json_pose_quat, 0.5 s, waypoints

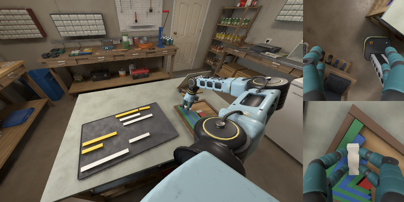R 274 -627 81, 1 0 -100, 8 -100 0, 16, tips 19 -17 130, 19 16 131, -19 17 131, -19 -16 131. L 393 410 304, 0 0 -100, 0 -100 0, 112, tips 19 66 131, 19 -66 131, -19 -66 131, -19 66 131. Base. Head -47 42. Camera 109 -62 615, 50 -55 -67, -73 -68 0
{"right": {"position": [0.274, -0.627, 0.081], "rotation": [0.002, 0.999, 0.038, 0.004], "gripper": 0.016, "thumb": [0.019, -0.017, 0.130], "index": [0.019, 0.016, 0.131], "middle": [-0.019, 0.017, 0.131], "ring": [-0.019, -0.016, 0.131]}, "left": {"position": [0.393, 0.410, 0.304], "rotation": [0.001, 1.000, 0.000, -0.001], "gripper": 0.112, "thumb": [0.019, 0.066, 0.131], "index": [0.019, -0.066, 0.131], "middle": [-0.019, -0.066, 0.131], "ring": [-0.019, 0.066, 0.131]}, "base": [0.000, 0.000, 0.000], "head": [-0.825, 0.732]}

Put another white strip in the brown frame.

{"right": {"position": [0.168, -0.724, 0.077], "rotation": [0.001, 0.976, -0.218, 0.002], "gripper": 0.001, "thumb": [0.019, -0.006, 0.126], "index": [0.019, -0.002, 0.122], "middle": [-0.019, -0.003, 0.122], "ring": [-0.019, 0.004, 0.122]}, "left": {"position": [0.393, 0.411, 0.303], "rotation": [0.001, 1.000, 0.000, 0.000]}}
